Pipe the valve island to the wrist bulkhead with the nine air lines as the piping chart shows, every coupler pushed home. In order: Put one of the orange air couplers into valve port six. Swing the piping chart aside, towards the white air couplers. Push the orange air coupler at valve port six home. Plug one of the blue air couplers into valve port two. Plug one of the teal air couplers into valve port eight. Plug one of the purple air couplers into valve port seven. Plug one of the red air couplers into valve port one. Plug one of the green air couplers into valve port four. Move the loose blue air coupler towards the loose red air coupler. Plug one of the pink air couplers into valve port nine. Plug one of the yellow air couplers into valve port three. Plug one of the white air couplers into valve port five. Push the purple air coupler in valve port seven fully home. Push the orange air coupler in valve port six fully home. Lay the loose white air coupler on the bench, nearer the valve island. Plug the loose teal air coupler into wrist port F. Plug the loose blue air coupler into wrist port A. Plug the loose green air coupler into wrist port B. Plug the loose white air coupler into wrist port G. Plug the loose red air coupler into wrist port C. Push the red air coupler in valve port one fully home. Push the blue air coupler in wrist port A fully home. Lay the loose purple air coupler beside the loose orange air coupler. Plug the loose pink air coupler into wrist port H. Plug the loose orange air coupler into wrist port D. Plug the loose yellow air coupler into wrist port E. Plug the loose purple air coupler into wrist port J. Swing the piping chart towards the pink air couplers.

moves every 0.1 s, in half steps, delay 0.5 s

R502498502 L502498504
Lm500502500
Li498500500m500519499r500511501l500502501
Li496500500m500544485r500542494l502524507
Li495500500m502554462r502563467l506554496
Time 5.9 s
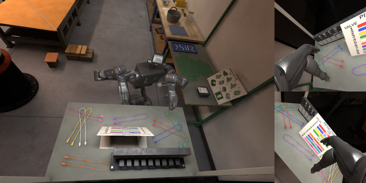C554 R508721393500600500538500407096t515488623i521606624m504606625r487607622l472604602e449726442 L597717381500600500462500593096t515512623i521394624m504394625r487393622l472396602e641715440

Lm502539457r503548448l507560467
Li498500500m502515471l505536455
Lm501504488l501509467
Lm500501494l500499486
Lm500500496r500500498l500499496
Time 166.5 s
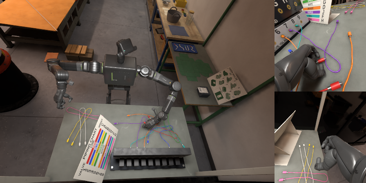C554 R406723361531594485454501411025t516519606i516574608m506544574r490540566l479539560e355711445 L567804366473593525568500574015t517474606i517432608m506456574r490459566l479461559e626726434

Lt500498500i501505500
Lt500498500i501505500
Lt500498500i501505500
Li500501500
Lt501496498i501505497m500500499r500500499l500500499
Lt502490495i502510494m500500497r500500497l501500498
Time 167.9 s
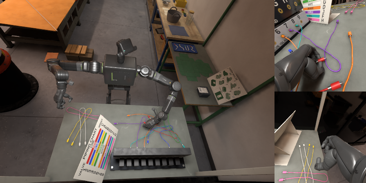C554 R406723361531594485454501411025t516519606i516574608m506544574r490540566l479539560e355711445 L567804366473593525568500574002t518466605i519443607m507456571r490459563l479461556e626726434

hold
L500498500
Lm500499499r499499499l500499499
hold
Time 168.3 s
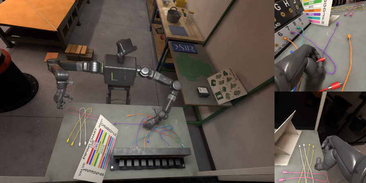C554 R406723361531594485454501411025t516519606i516574608m506544574r490540566l479539560e355711445 L567799366474593525568500574002t518466605i518442607m507456567r490459559l479461553e627724435

hold
hold
hold
L501468499
L506440497500496500500
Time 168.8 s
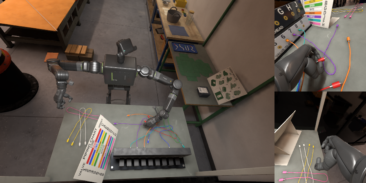C554 R406723361531594485454501411025t516519606i516574608m506544574r490540566l479539560e355711445 L567795366473593524568500574002t518466605i518442608m507455563r490458557l478459551e627723436

L518430490500482500500
L531448482501468499500
L540466478503458497500
L542478479503456497500
L542486482504456498500
L541490486504458498500
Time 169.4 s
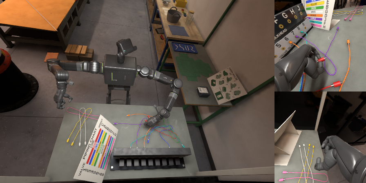C554 R406723361531594485454501411025t516519606i516574608m506544574r490540566l479539560e355711445 L568788366473593524566500575002t518466605i518442608m507455563r490458557l478459551e628721438

L542492490504458498500
L541492495504456498500
L539490496504456498500
L538490497504458498500
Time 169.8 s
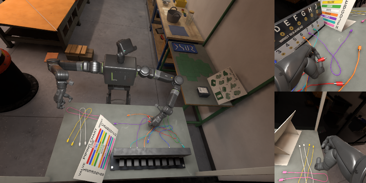C554 R406723361531594485454501411025t516519606i516574608m506544574r490540566l479539560e355711445 L575782362469593517543498590002t518466605i518442608m507455563r490458557l478459551e630717443

L540490499504458498500
L540492499506456500500
L540492502504456501500
L540492502504456501500
